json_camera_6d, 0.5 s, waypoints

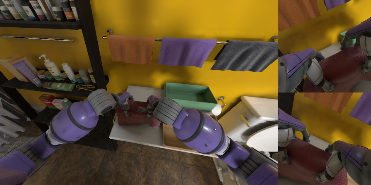R 51 94 508, -19 61 77, 15 -76 63, 72, tips 15 5 124, 23 91 125, 6 92 125, -10 42 57. L -55 80 524, 22 65 72, -15 76 -64, 75, tips 15 0 124, 24 -89 125, 6 -90 126, -10 -43 57. Base. Head 9 45. Camera 534, 0 -71 -70
{"right": {"position": [0.051, 0.094, 0.508], "rotation": [-0.969, -0.242, -0.054, 0.154, -0.758, 0.634], "gripper": 0.072, "thumb": [0.015, 0.005, 0.124], "index": [0.023, 0.091, 0.125], "middle": [0.006, 0.092, 0.125], "ring": [-0.010, 0.042, 0.057]}, "left": {"position": [-0.055, 0.080, 0.524], "rotation": [0.962, -0.032, -0.270, -0.153, 0.756, -0.637], "gripper": 0.075, "thumb": [0.015, 0.000, 0.124], "index": [0.024, -0.089, 0.125], "middle": [0.006, -0.090, 0.126], "ring": [-0.010, -0.043, 0.057]}, "base": [0.000, 0.000, 0.000], "head": [0.161, 0.779]}

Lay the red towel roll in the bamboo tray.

{"right": {"position": [0.063, 0.069, 0.501], "rotation": [-0.971, -0.232, -0.058, 0.152, -0.786, 0.599], "gripper": 0.057, "thumb": [0.015, 0.015, 0.124], "index": [0.023, 0.087, 0.125], "middle": [0.006, 0.088, 0.125], "ring": [-0.010, 0.041, 0.058]}, "left": {"position": [-0.044, 0.054, 0.517], "rotation": [0.960, -0.026, -0.277, -0.153, 0.784, -0.601], "gripper": 0.060, "thumb": [0.015, -0.010, 0.125], "index": [0.023, -0.085, 0.125], "middle": [0.006, -0.086, 0.125], "ring": [-0.010, -0.042, 0.058]}, "base": [0.000, 0.000, 0.000], "head": [0.163, 0.779]}
